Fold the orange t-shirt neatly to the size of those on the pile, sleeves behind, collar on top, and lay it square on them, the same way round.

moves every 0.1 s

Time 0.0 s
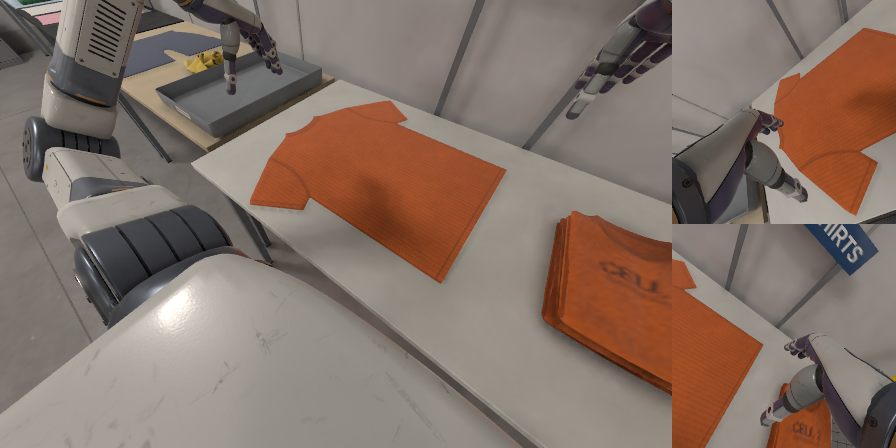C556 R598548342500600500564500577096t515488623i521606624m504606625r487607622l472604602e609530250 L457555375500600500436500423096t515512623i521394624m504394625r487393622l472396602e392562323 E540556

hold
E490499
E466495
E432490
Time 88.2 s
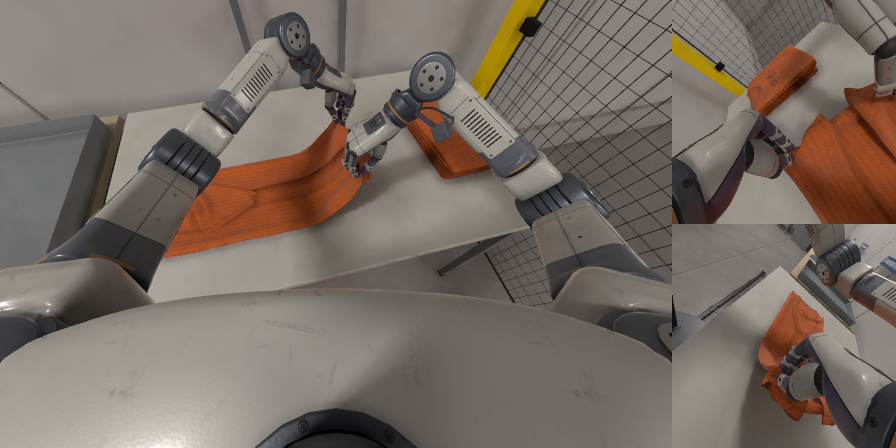C563 R513607337498600499403498476000t515544621i518560625m504557625r488552622l472554609e598589300 L501607383503600501403503476000t515464624i522449626m501450626r487453622l472451610e430580317 E500563

R481481495 L482481496
R481482495 L482482496
R482483495 L482483496
R483485496 L482484495
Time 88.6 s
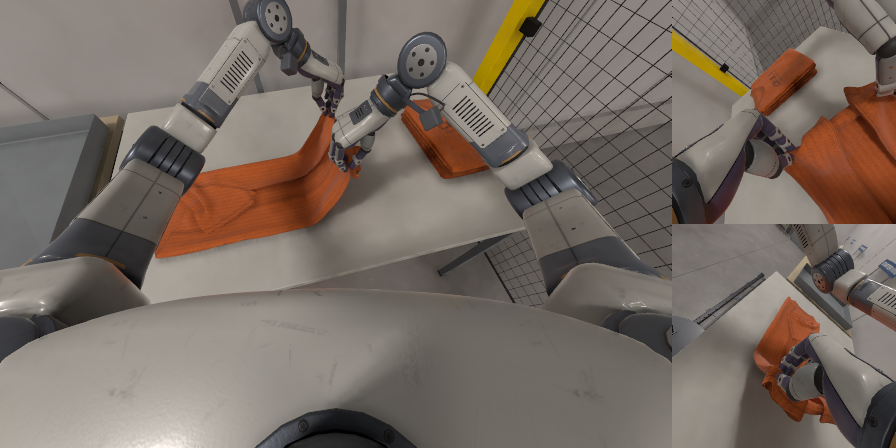C563 R506599335498600499403498476000t515544621i518560625m504557625r488552622l472554609e592586305 L494600382503600501403503476000t515464624i522449626m501450626r487453622l472451610e424578316 E500563

R483486496 L484485496
R484487496 L484487496
R485488496 L486489496
R487489497 L486490496499500501500
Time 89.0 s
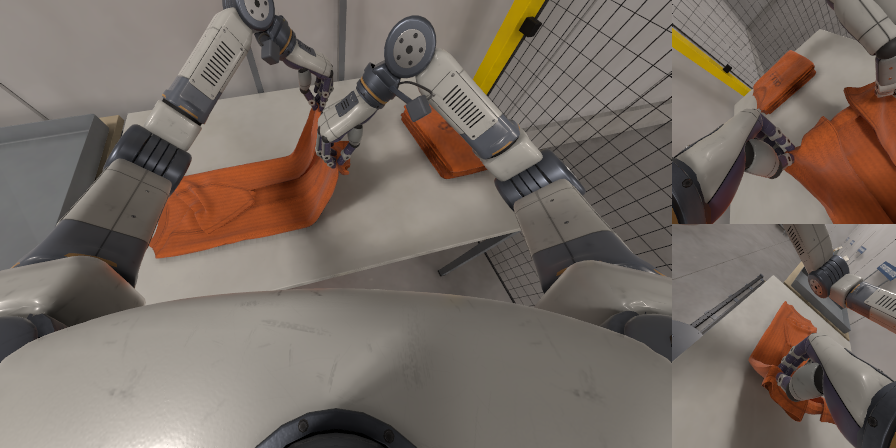C563 R499594333498600499403498476000t515544621i518560625m504557625r488552622l472554609e587584309 L487594380503600501403503476000t515464624i522449626m501449626r487453622l472451610e419577315 E500563

R488490497 L489491497
R490493498 L490492498
R494496498 L494495499
hold
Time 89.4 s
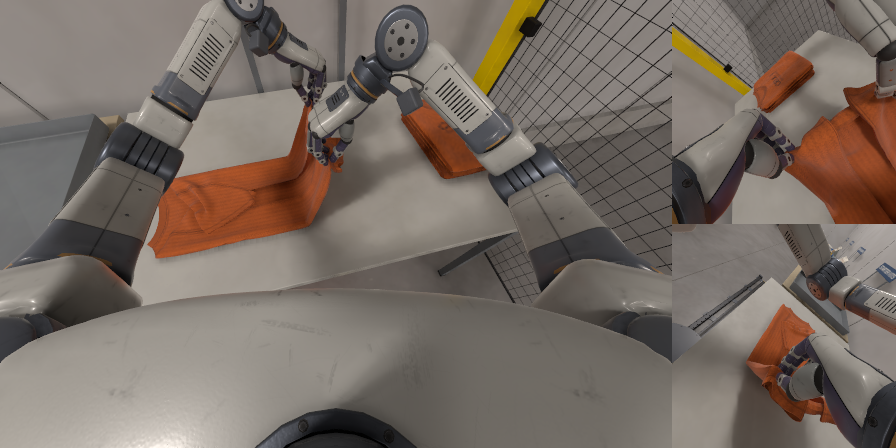C563 R496592332498600499403498476000t515544621i518560625m504557625r488552622l472554609e584582311 L484592379502600500403502476000t515464624i522449626m501449626r487453622l472451610e417576315 E500563

R500499500 L500500500
hold
hold
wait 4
B499504500
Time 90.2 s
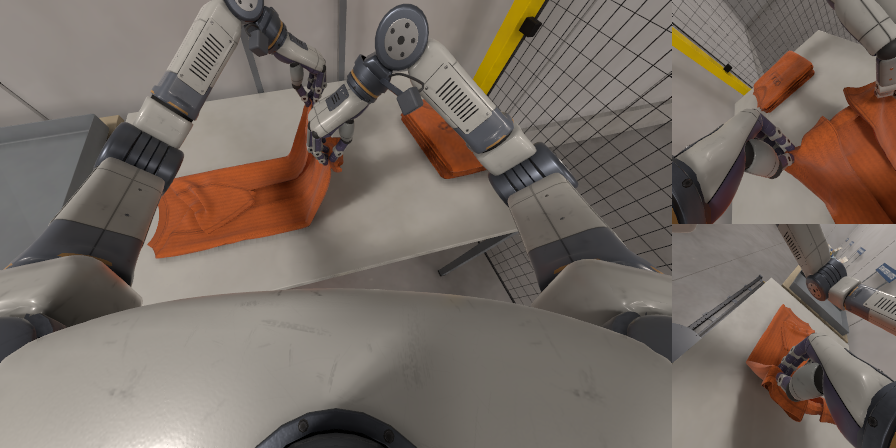C563 R496591332498600499403498476000t515544621i518560625m504557625r488552622l472554609e584582311 L484592379502600500403502476000t515464624i522449626m501449626r487453622l472451610e417576315 E500563

B497514500
B494526500
R496500499 B490537501
B487547501
